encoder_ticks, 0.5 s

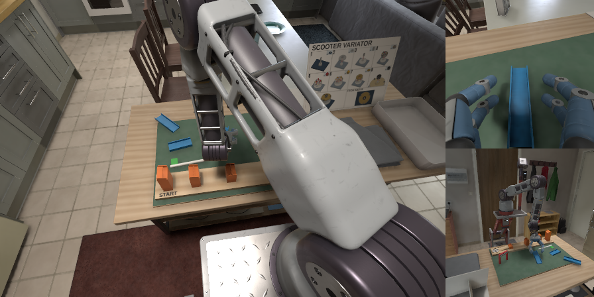R joints -24 63 125 34 -57 96, 706 105 72, 75 -19 -64, -25 -97 0, 71, tips 18 -43 147, 18 44 147, -18 44 147, -18 -44 147. Torso joints 575. Base. Head -8 55. Camera 170 180 736, 57 -8 -82, -14 -99 0
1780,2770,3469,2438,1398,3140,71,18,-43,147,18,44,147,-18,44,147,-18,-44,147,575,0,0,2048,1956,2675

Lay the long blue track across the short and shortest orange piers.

1789,2812,3430,2428,1394,3142,38,18,-26,146,18,25,145,-18,24,145,-18,-25,145,575,0,0,2048,1956,2675
